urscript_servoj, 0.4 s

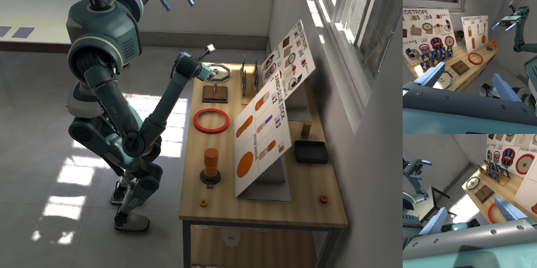R joints 38 39 -8 121 -80 88 3, 400 -128 305, 13 85 -50, 85 -36 -38, 110. L joints -18 51 65 134 -58 88 -20, 289 308 335, 51 -73 -44, -80 -59 5, 110. Torso joints 385. Base. Camera 464 -1364 1087, -3 74 -67, 100 6 2
servoj([0.6572, 0.6791, -0.1339, 2.1173, -1.3936, 1.5436, 0.0446]) # right
rq_move(0) # right
servoj([-0.3150, 0.8932, 1.1402, 2.3453, -1.0123, 1.5310, -0.3503]) # left
rq_move(0) # left
set_torso([0.385])
set_base([0.000, 0.000, 0.0000])

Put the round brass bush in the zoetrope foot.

servoj([0.6548, 0.6805, -0.1306, 2.1193, -1.3916, 1.5435, 0.0442]) # right
servoj([-0.3147, 0.8928, 1.1426, 2.3482, -1.0113, 1.5310, -0.3478]) # left
set_base([0.041, 0.041, 0.0000])
